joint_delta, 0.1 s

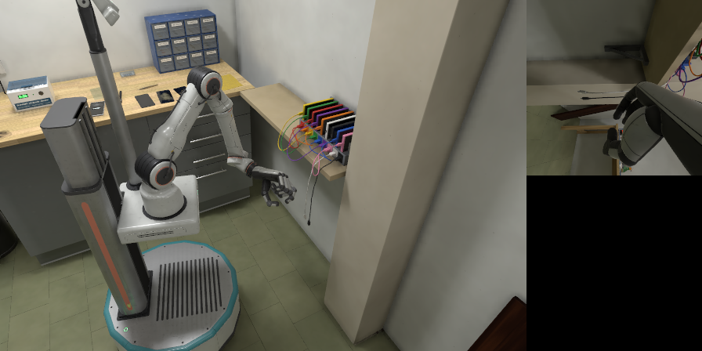R joints -34 39 129 -121 87 88, 536 4 715, 11 -83 -55, 96 -6 29, 11, tips 25 44 155, 25 90 157, 9 62 105, -14 57 94, -30 56 85. Torso joints 392. Base. Camera 271 -1059 1728, 13 78 -61, 98 -18 -1

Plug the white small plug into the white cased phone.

R504542475464506473499t500501500i500499500m500500499r500500499l500500500 B500500500
